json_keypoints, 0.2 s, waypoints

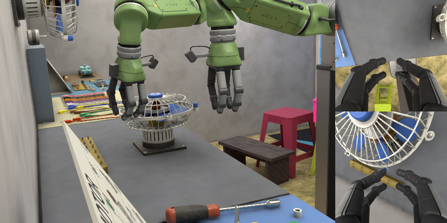R 639 -10 140, 9 -23 -97, -37 90 -24, 21, tips 19 -18 147, 18 19 146, -18 18 147, -18 -18 147. L 432 151 158, 0 0 -100, -15 -99 0, 22, tips 19 19 146, 18 -19 147, -18 -19 146, -18 18 147. Base. Camera 836 970 355, -30 -93 -22, -95 32 -7
{"right": {"points": [628.4, 17.3, 256.4, 646.2, -28.0, 144.9, 631.1, 8.4, 135.0], "thumb": [19.0, -17.7, 146.8], "index": [18.4, 18.9, 146.4], "middle": [-18.4, 18.2, 146.6], "ring": [-18.4, -18.3, 146.6]}, "left": {"points": [431.3, 151.5, 278.3, 428.5, 130.5, 158.3, 434.6, 171.8, 158.2], "thumb": [18.5, 18.9, 146.2], "index": [18.4, -18.9, 146.7], "middle": [-18.4, -18.6, 146.4], "ring": [-18.4, 17.9, 146.5]}, "base": [0.0, 0.0, 0.000]}

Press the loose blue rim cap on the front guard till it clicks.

{"right": {"points": [630.3, 15.3, 266.9, 647.5, -27.2, 154.3, 633.1, 7.6, 145.6], "thumb": [19.6, -16.6, 147.2], "index": [18.4, 19.2, 146.8], "middle": [-18.4, 17.4, 145.9], "ring": [-18.4, -17.9, 146.2]}, "left": {"points": [431.5, 151.3, 278.6, 428.7, 130.7, 158.6, 434.7, 171.6, 158.6], "index": [18.4, -18.8, 146.7], "middle": [-18.4, -18.7, 146.3], "ring": [-18.4, 18.2, 146.6]}, "base": [0.1, -0.1, 0.000]}
